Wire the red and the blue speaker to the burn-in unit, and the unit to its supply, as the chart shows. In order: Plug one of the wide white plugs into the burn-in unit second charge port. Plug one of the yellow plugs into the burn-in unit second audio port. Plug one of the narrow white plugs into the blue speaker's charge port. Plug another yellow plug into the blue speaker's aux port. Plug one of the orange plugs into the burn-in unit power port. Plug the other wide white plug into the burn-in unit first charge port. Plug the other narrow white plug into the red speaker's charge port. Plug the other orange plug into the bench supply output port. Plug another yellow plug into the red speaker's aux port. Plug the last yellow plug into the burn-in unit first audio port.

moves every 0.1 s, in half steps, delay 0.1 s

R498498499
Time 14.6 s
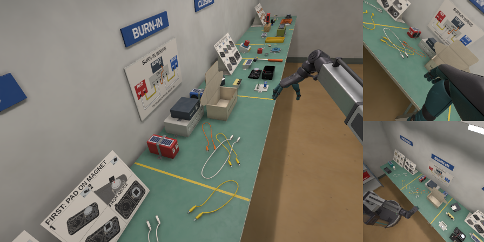C535 R622650487500600500403500526093t515490622i521603619m504605623r487605619l472601598e647603459

R485490499510500497500
R466476501523500493500
R466476501523500493500
R483486500514500496500
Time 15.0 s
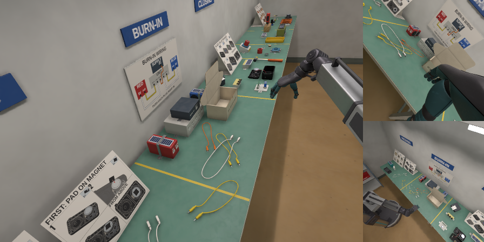C535 R618647487503599510403500525093t515490622i521603619m504605623r487605619l472602598e643601455

hold
hold
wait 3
R494500498
hold
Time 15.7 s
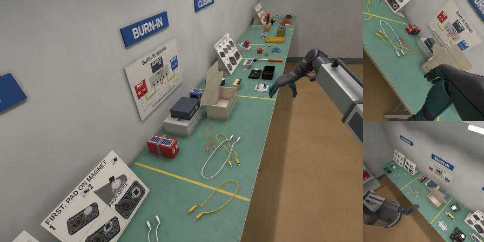C535 R617646488504599513403500526093t515490622i521603619m504605623r487605619l472602598e641600453

hold
R498496499500502500500
R501486498503508503500
R501478496509518505500
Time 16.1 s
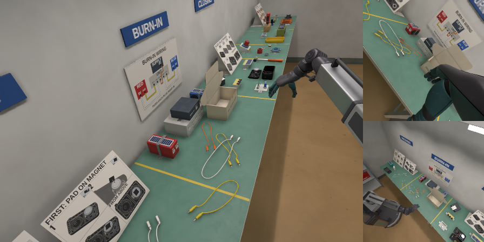C535 R617645488503599514404499528093t515490622i521603619m504605623r487605619l472602598e641599452

R504476495513532511500
R506476494514544515500
R510474495504548520500
R514474496489544526500
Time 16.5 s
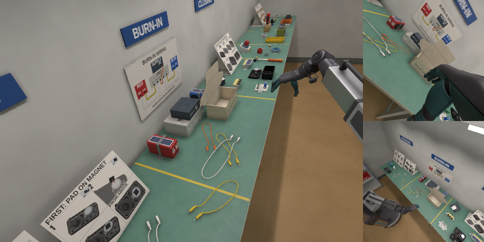C535 R618639487498598520417487554093t515490622i521603619m504605623r487605619l472602598e642598440

R515476501475530523500
R514480503465514516500
R511484504467504510500
R508488501477502507500
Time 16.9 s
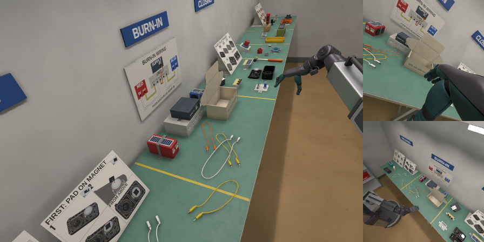C535 R621636487487599502428489568093t515490622i521603619m504605623r487605619l472602598e646595443

R503492499486500504500
R499496497496500501500
hold
hold
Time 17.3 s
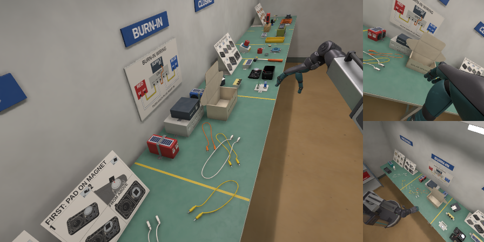C535 R622634486485599494428493569093t515490622i521603619m504605623r487605619l472602598e649593448

hold
B503493500
B509481500
B516469500
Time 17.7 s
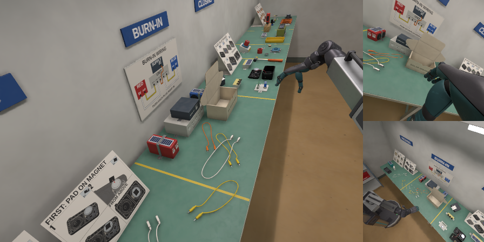C535 R621634489485599495428493569093t515490622i521603619m504605623r487605619l472602598e648593452

B521459500
B524451500
B526447500
R499500502 B526446500
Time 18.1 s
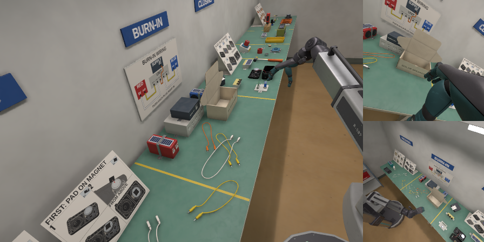C535 R617634509485599495428493569093t515490622i521603619m504605623r487605619l472602598e644593468

B525449500
B522456500
B517465500
B511477500
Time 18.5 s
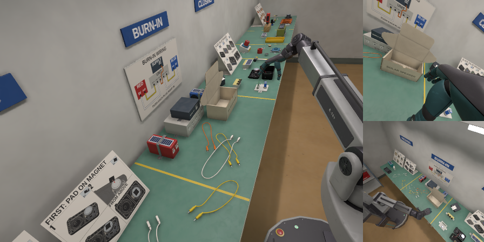C535 R612635534485599494428493569093t515490622i521603619m504605623r487605619l472602598e639593495

B505490500
hold
hold
hold
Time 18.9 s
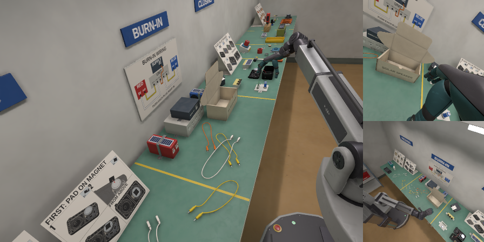C535 R612634535485599495428493569093t515490622i521603619m504605623r487605619l472602598e638593497

hold
hold
hold
R478506501505496498500t500502500i500499501m500498500r500498500l500499501
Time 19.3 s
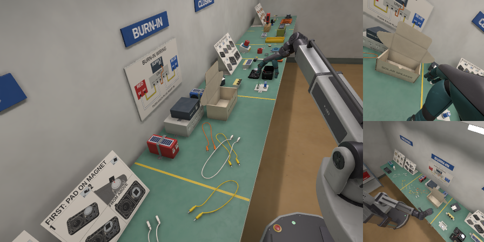C535 R612635536485599494428493569093t515490622i521603619m504605623r487605619l472602598e638593498

R457514502509492492500t500505500i500496501m500495500r500495500l500497502
R435518503517488489500t500508500i500493502m500492500r500492500l500494503
R420522504522482484500t500510500i500491503m500490500r500490500l500493504
R403528505530476481500t500511500m500489500r500490500l501492504
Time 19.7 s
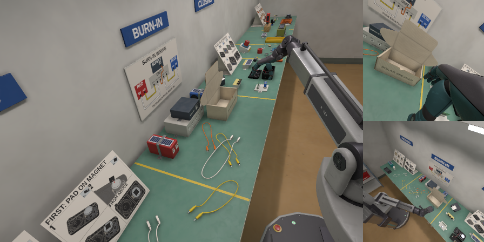C535 R602638537491600502423492563087t515497622i521598621m504599623r488599620l472597601e631595497

R392532505538472477500t500511500i500494502m500489500r500489500l501493503
R388536506540470476500t500511500i500493501m500489500r500489500l501493503
R390540507541468474500t500509500i500491501m500489500r500489500l500492503
R394546506540470476500t500506500i500489501m500495500r500496500l500491503
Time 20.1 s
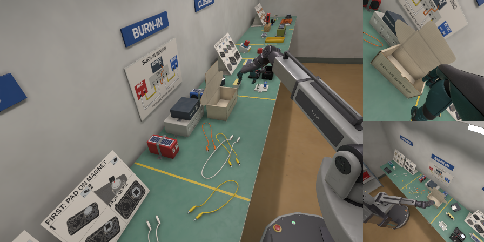C535 R577646540507595532409493540059t515511622i521587623m504583623r488583620l472586605e604604492

R403550505537472479500t500505500i500494500m500495500r500496500l500496501
R421554502529478483500t500504500i500497500m500497500r500497500l500496501
R442552503522484486500t500499500i500499500
R463546502513490492500t500500499i500497500
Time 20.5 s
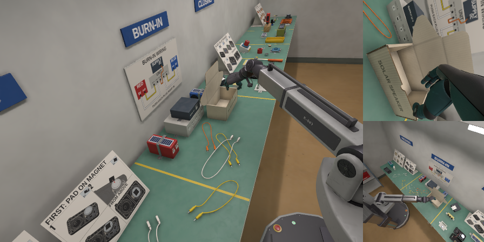C535 R561657542512584553403500523048t515516622i521581623m504578623r488579620l472580607e588615488

R481536500t500498500i500501500
R492520499t501509499i500496500m500496500
Rt500499500i500501500m500499500
Rt499500500i500502500
